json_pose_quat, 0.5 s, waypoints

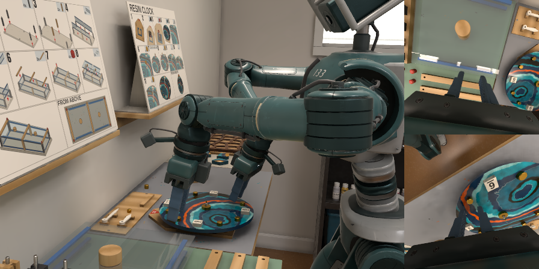R 313 16 61, 32 -8 -94, 25 97 0, 27. L 383 347 141, 20 -1 -98, -1 -100 0, 35. Base. Camera 149 1116 482, 23 -95 -22, -97 -24 2
{"right": {"position": [0.313, 0.016, 0.061], "rotation": [0.166, 0.126, 0.978, -0.021], "gripper": 0.027}, "left": {"position": [0.383, 0.347, 0.141], "rotation": [0.003, 0.995, -0.006, 0.103], "gripper": 0.035}, "base": [0.000, 0.000, 0.000]}

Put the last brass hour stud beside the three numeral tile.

{"right": {"position": [0.491, -0.055, 0.066], "rotation": [0.234, 0.125, 0.964, -0.032]}, "left": {"position": [0.384, 0.347, 0.141]}}
